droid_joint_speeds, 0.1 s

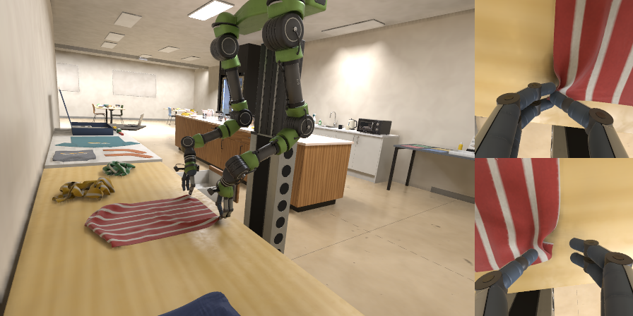R joints 6 -26 96 40 -74 72, 271 -175 845, 5 -3 -100, -4 -100 3, 45, tips 0 -31 146, 12 30 147, -12 30 147. L joints -1 -28 95 42 -68 75, 251 152 837, 5 3 -100, 3 -100 -3, 0, tips 0 3 140, 12 -6 144, -12 -6 144. Torso joints 837. Base. Camera 784 1032 1309, -54 -81 -21, -84 54 7

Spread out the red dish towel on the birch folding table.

[-0.04, 0.07, -0.16, 0.02, 0.09, -0.03, 0.64, 0.000, 0.000, 0.000, 0.000, 0.000, 0.000, 0.000, 0.000, 0.000, 0.00, 0.00, 0.00, 0.00, 0.00, 0.00, 1.00, 0.000, 0.000, 0.000, 0.000, 0.000, 0.000, 0.000, 0.000, 0.000, 0.000, 0.000, 0.000, 0.00]
